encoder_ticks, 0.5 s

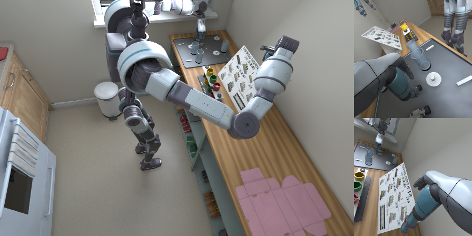R joints 79 48 -53 97 83 -77 -8, 724 -194 1229, 1 -1 -100, 64 77 0, 119, tips 21 -14 152, 30 130 154, 6 130 155. L joints 69 57 -69 55 117 -85 -103, 667 541 927, 0 -1 -100, 7 100 -1, 18, tips 21 -31 153, 23 -85 155, 9 -54 93. Torso joints 562. Base. Camera -134 -870 2012, 24 51 -83, 94 -34 7
2950,2591,1443,3149,2997,1176,1962,119,21,-14,152,30,130,154,6,130,155,2836,2696,1265,2676,3374,1079,876,18,21,-31,153,23,-85,155,9,-54,93,562,0,0,2048

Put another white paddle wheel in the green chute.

2949,2590,1442,3147,2997,1177,1961,119,21,-14,152,30,130,154,6,130,155,2836,2688,1243,2660,3378,1095,860,18,21,-31,153,23,-85,155,9,-54,93,563,0,0,2048
